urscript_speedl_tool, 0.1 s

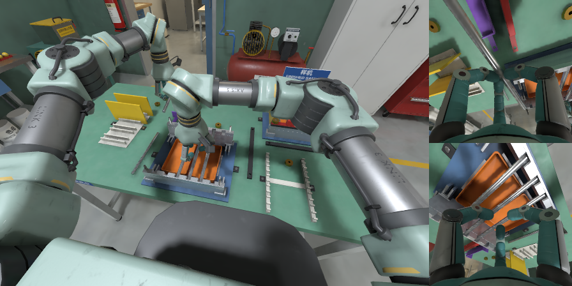R -65 419 333, -1 100 9, -99 0 -14, 27, tips 0 -21 133, 18 11 133, -19 11 132. L -189 378 592, 1 100 -1, 100 -1 -3, 6, tips 0 15 131, 6 -7 131, -6 -7 130. Base. Camera 1334, 0 75 66, 100 0 0

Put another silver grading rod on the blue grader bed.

speedl(in_tool([0.002, -0.006, 0.000, 0.00, 0.00, 0.00]), a=5) # right
rq_move(206) # right
set_thumb([0.000, 0.000, 0.000]) # right
set_index([0.000, 0.000, 0.000]) # right
set_middle([0.000, 0.000, 0.000]) # right
speedl(in_tool([-0.001, 0.006, -0.001, 0.00, 0.00, 0.00]), a=5) # left
rq_move(255) # left
set_thumb([0.000, 0.000, 0.000]) # left
set_index([0.000, 0.000, 0.000]) # left
set_middle([0.000, 0.000, 0.000]) # left
set_base([0.004, -0.130, 0.35])
